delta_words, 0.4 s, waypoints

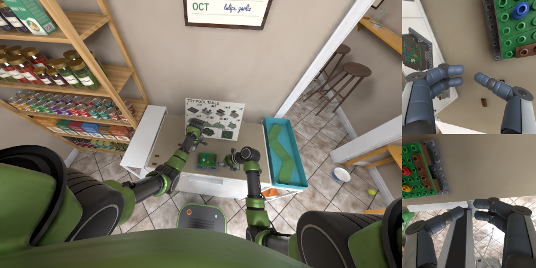R 173 838 279, 0 100 0, 99 0 -13, 15, tips 0 -17 129, 12 16 131, -12 16 131. L -20 865 468, 15 95 27, -46 31 -83, 17, tips 0 18 130, 12 -16 130, -12 -17 131. Base. Camera 946, 0 84 54, 100 0 0

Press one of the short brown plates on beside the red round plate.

R left 1 tipaway 0 close 1t500500500i500500499m500500500 L left 20 down 5 away 10 tipnear 2 cw 53 tipleft 15 close 1t500500499i500501500m500500500 B500500500
